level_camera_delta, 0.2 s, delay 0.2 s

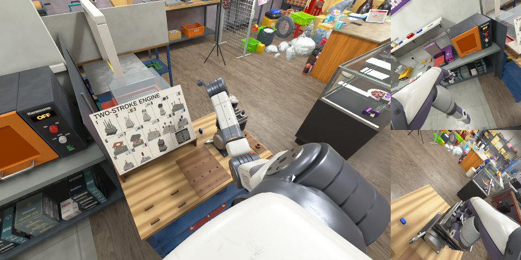R 141 574 660, 0 100 0, 69 0 73, 1, tips 16 35 106, 18 58 108, 6 45 64, -10 41 57, -21 41 52. L -575 301 -156, 12 98 12, 70 0 -71, 96, tips 15 12 123, 21 -106 124, 4 -106 125, -13 -107 122, -28 -104 102. Base. Head -44 47. Camera 816, 0 73 68, 100 0 0

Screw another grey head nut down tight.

R497500501499600499499t506529477i508471475m500500499r500501499l500501499 L500500501 B500500500
